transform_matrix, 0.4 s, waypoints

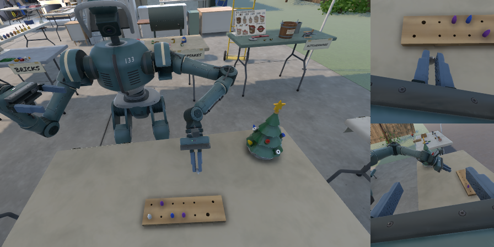R 400 -155 370, 12 98 -14, 99 -12 3, 110. L 547 303 96, 74 -4 -67, -23 -95 -19, 12. Base. Camera 922 237 659, -75 6 -66, 11 99 -4
right matrix: -0.016 0.992 0.123 0.400 0.139 -0.119 0.983 -0.155 0.990 0.033 -0.136 0.370; gripper: 0.110
left matrix: 0.628 -0.230 0.744 0.547 -0.297 -0.954 -0.044 0.303 0.719 -0.194 -0.667 0.096; gripper: 0.012
base: 0.000 0.000 0.000

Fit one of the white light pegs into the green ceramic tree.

right matrix: -0.016 0.992 0.123 0.400 0.139 -0.120 0.983 -0.155 0.990 0.032 -0.137 0.370
left matrix: 0.506 -0.422 0.752 0.453 -0.572 -0.817 -0.074 0.421 0.645 -0.393 -0.655 0.115; gripper: 0.000
